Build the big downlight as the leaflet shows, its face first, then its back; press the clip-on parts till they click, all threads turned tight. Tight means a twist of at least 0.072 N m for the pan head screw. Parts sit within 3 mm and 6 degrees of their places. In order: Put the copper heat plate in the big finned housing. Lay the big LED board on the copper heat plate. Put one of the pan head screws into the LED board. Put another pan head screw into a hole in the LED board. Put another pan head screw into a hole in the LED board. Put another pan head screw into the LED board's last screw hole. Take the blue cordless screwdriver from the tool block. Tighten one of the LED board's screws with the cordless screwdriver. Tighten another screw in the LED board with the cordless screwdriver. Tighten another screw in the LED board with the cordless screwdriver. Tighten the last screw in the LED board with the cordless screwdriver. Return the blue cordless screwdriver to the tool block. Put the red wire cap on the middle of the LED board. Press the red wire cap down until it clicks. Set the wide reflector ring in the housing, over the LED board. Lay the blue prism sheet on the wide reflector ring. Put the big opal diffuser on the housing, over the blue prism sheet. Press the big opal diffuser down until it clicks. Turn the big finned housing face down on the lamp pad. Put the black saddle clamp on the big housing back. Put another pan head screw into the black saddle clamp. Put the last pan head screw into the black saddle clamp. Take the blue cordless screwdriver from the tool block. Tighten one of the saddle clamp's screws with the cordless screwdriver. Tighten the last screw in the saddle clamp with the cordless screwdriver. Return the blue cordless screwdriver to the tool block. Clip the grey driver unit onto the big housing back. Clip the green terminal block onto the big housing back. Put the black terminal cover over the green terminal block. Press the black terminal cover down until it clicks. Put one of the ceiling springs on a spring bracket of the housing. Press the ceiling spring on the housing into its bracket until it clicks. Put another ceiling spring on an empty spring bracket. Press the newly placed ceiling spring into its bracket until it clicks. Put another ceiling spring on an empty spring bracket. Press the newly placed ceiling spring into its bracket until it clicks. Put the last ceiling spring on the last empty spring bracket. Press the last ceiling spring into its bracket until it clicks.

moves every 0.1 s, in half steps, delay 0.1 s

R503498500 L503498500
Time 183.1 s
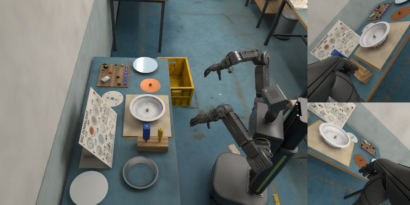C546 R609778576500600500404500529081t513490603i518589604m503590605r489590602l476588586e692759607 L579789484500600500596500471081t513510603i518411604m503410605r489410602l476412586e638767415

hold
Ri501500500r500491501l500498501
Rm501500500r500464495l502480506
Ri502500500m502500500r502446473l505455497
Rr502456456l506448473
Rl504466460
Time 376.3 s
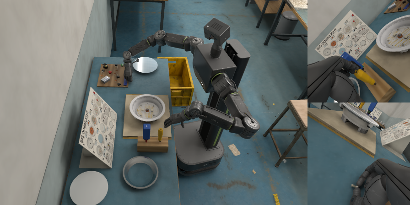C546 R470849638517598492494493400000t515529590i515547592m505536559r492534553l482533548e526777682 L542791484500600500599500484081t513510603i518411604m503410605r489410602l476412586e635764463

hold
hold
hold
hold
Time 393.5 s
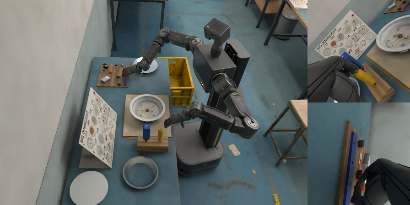C546 R456844649452567557420493441000t515532590i516545591m505537556r492535550l482534545e534779692 L542791484500600500599500485081t513510603i518411604m503410605r489410602l476412586e635764463

R503506503
R501506501
R503504500
R503504500
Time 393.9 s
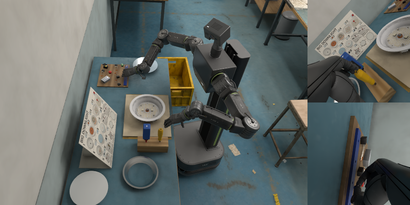C546 R456845650453564561418493444000t515532590i516545591m505537556r492535550l482534545e533780690 L542791484500600500599500484081t513510603i518411604m503410605r489410602l476412586e635764463

R504502499
R503502497
R503502497
hold
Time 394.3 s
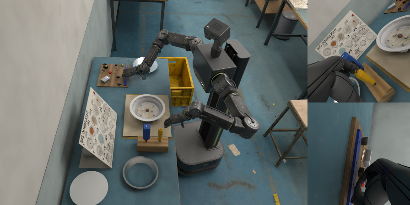C546 R456846649453564561418493444000t515532590i516545591m505537556r492535550l482534545e533781690 L542791484500600500599500485081t513510603i518411604m503410605r489410602l476412586e635764463

Rt500501500i500499500
Rt501500500i500499500
R501500501t500499500i500501500
Rt500498500i500502499
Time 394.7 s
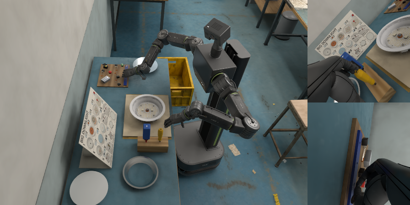C546 R456846649453564561418493444000t514531590i516545592m505537556r492535550l482534545e533781690 L542791484500600500599500485081t513510603i518411604m503410605r489410602l476412586e635764463

Rt500497500i500503499
Rt500497500i499503500
Rt500494500i499507500m500500502r500500502l500500501
Rt500496501i499506501l500499502
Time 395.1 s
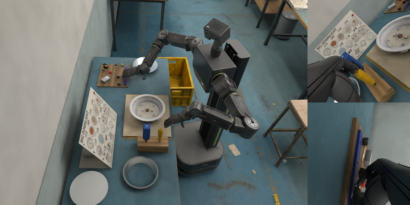C546 R456846649453564561418493444003t514528590i515549591m505537556r492535550l482534545e533781690 L542791484500600500599500485081t513510603i518411604m503410605r489410602l476412586e635764463

Rl500498503
Rm500499504r500500502
Ri500501500l500500501
Rm500500504l501500501
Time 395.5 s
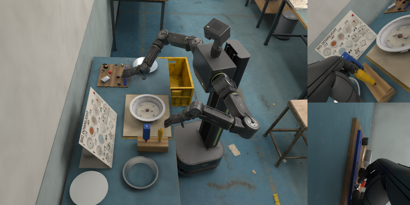C546 R456846649453564561418493444008t514525591i515554592m505536560r492534553l482532548e533781690 L542791484500600500599500485081t513510603i518411604m503410605r489410602l476412586e635764463

R501498501499500499500m500500502r500500502
R501494501494500497500l500500501
R501492501490500493500
R500488503482500487500
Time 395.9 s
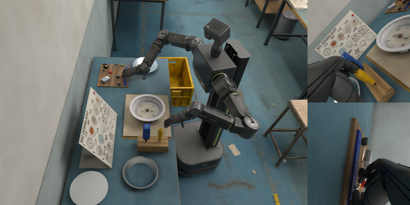C546 R456846649454566559417493444008t514525591i515554592m505536562r492534555l482532549e533780691 L542791484500600500599500484081t513510603i518411604m503410605r489410602l476412586e635764463

R500488503473498482500r500499501l500501501
R499490504466496477500
R500494506462496476500
R500494506459496473500
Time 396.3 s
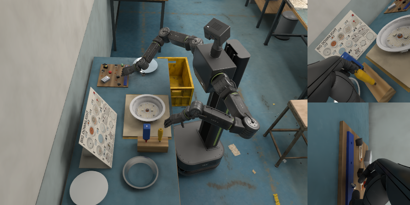C546 R456845649462581546417493444008t514525591i515554592m505536562r492534556l482533550e536777694 L542791484500600500599500484081t513510603i518411604m503410605r489410602l476412586e635764463

R499494504459496473500
R499494504459496473500
R500496503459498473500e500474506
R499496504459498473500
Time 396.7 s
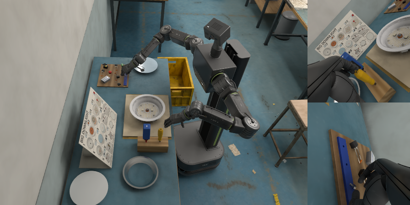C546 R457845649476594524418493444008t514525591i515554592m505536562r492533556l482533550e538774696 L542791484500600500599500485081t513510603i518411604m503410605r489410602l476412586e635764463

R499496504459498473500
R499498504458496472500
R499498504459496473500
R496498504459498473500
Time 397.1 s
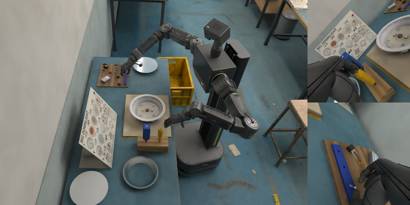C546 R457845649492600501418494444008t514525591i515554592m505536562r492533556l482533550e537771696 L542791484500600500599500484081t513510603i518411604m503410605r489410602l476412586e635764463

R497500503459498473500
R499502501458498472500
R501502501456496473500
R500500500456496473500
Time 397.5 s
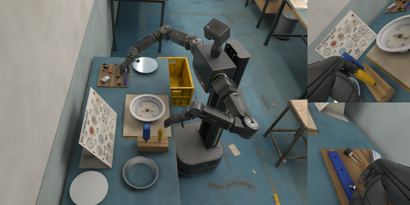C546 R457846649508597478417494444008t514525591i515554592m505536562r492533556l482533550e536775695 L542791485500600500599500484081t513510603i518411604m503410605r489410602l476412586e635764463

R500498500465496479500
R501498499477498489500
hold
hold
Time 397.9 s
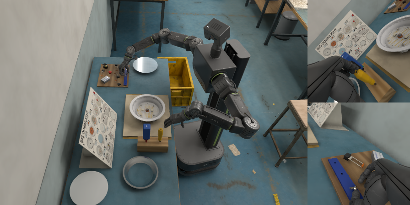C546 R457845648517591463417493444008t514525591i515554592m505536562r492533556l482533550e535780692 L542791485500600500599500485081t513510603i518411604m503410605r489410602l476412586e635764463

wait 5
R501500501
hold
hold
hold
hold
R504500499501498499500t500503499i500497499m500500499r500500499l500500499
R503504497501496499500t500501500i500499500m499500500r499500500l500499500
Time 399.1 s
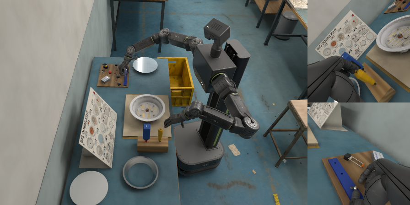C546 R457846648517591463417492444008t514525591i515554592m505536562r492533556l482533550e535780692 L542791485500600500599500484081t513510603i518411604m503410605r489410602l476412586e635764463

R504504496500494500500t500502499i500498499r500500499l500500499
R503506497500494500500t500502499i500497499m500500498r500500498l500500498
R503504497t500499500i500500501m500500501r500500501l501500500
R501504499t500500499i500498500m501500500r500501500
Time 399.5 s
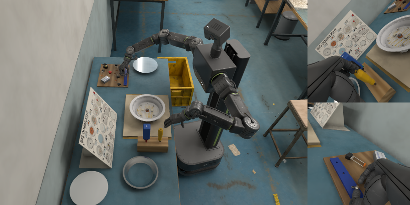C546 R457847648519591463419493442004t514527590i515552591m505536561r492533554l482533549e534781691 L542791484500600500599500485081t513510603i518411604m503410605r489410602l476412586e635764463

Rt500499501i500501501m500500502r500500501l500500501
R503502500i500501500l500500501
R503502500r500500501
R503504500
hold
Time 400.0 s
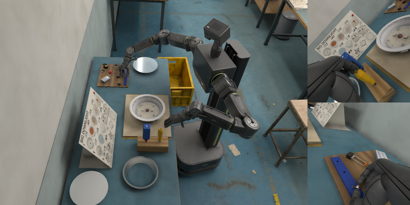C546 R457847648519591464419493441005t515527590i515553592m505536563r492534556l482533550e534781691 L542791485500600500599500485081t513510603i518411604m503410605r489410602l476412586e635764463

R501498499t500498501
hold
hold
hold
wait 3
